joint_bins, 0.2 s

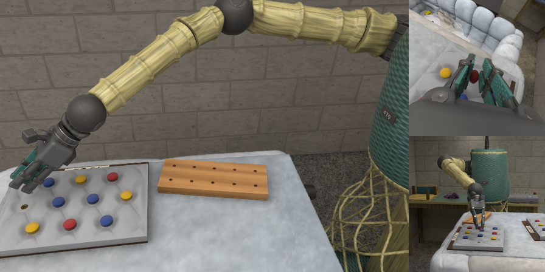R joints 101 6 57 54 -99 -31 -129, 1127 74 121, 73 21 -65, 27 -96 0, 19. Torso joints 772. Camera 750 689 681, -7 -80 -60, -100 9 0

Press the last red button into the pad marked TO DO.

114 116 136 92 151 128 92 1 128
